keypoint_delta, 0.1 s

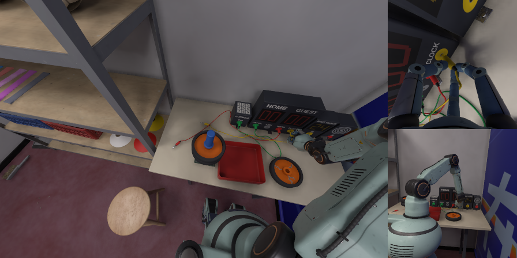R 590 690 361, 13 71 70, -14 71 -69, 9, tips 0 -18 145, 7 10 147, -2 7 146. Base. Camera 1506, 0 86 52, 100 0 0

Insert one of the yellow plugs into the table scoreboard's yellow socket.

R504501514499506494501494506t500502500i492491495m506491496 B500500500
